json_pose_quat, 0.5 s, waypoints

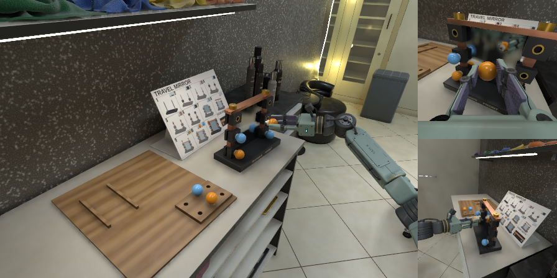R 771 -520 159, 96 22 -16, 24 -97 10, 35. Base. Camera 445 393 625, 50 -71 -50, -81 -58 1
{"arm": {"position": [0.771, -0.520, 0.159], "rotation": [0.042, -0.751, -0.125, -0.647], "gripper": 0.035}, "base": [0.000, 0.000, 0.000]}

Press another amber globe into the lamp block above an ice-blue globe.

{"arm": {"position": [0.773, -0.592, 0.134], "rotation": [-0.034, -0.739, 0.029, -0.672], "gripper": 0.025}}
